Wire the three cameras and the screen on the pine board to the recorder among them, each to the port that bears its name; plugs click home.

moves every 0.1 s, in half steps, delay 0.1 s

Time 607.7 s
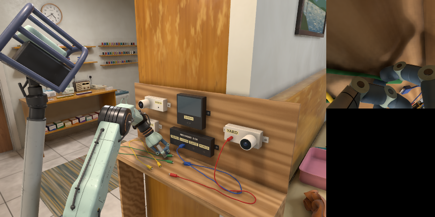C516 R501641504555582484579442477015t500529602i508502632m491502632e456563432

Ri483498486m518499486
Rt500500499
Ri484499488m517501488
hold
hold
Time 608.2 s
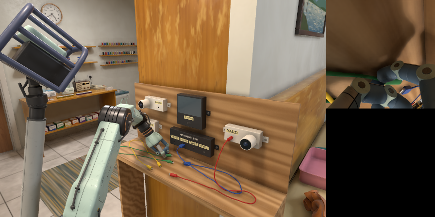C516 R501641504555582484579442477013t500528601i508499629m492500630e456563432

R488482493
R471464487
R456446485502494501500
R447440488505486505500
R443442497510476507500
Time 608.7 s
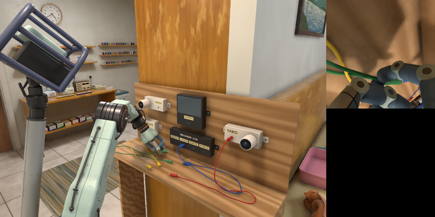C516 R494632502555582487580443479013t500529601i508500629m492500630e453558427

R443452506513470509500
R450460514515468508500
R455468519515466508500
R458474522515466508500
R461480525515466508500
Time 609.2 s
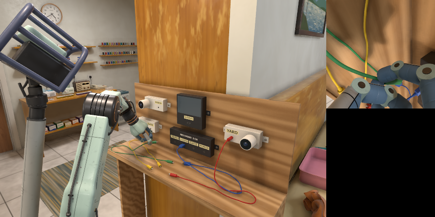C516 R480621505549586513587451497013t500528601i508500629m492500630e450547413

R466484528515466510500
R469486530515468510500
R471488531515468508500
R474492532517466508500
R478494533517466508500
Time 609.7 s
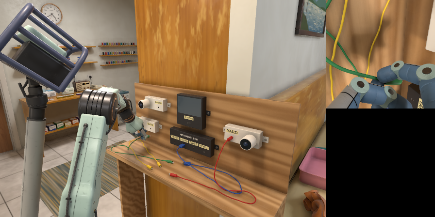C516 R471617514534586538588457518013t500529601i508500629m492500630e450543406

R480494533515466510500
R481496536513466511500
R486498537515466508500
R492500538515468508500
R498500536515470508500
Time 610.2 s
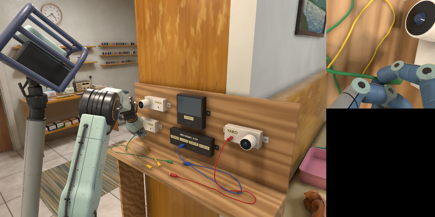C516 R465616524512581557583460539013t500528601i508500629m492500630e452543404

R506500536512476505500
R511500530509484504500
R507500517505492503500
hold
hold
